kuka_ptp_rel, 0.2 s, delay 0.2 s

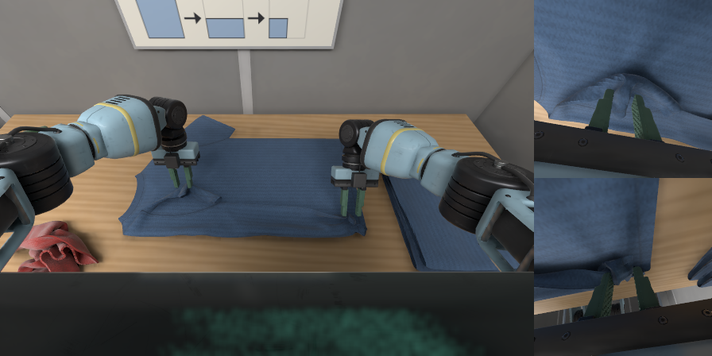R joints 73 18 -88 42 94 -104 25, 442 -229 838, -63 1 -78, -1 -100 0, 29. L joints 81 21 -96 46 93 -86 24, 527 240 854, -28 0 -96, -1 -100 0, 27. Torso joints 514. Base. Head 0 52. Camera 93 0 1431, 62 0 -79, 0 -100 0

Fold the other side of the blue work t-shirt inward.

R: PTP_REL {A1 1.12, A2 3.91, A3 0.76, A4 6.98, A5 -1.58, A6 2.86, A7 2.77}
R: GRIP(43.6)
L: PTP_REL {A1 0.87, A2 3.24, A3 0.31, A4 5.63, A5 -2.09, A6 3.28, A7 2.61}
L: GRIP(39.9)
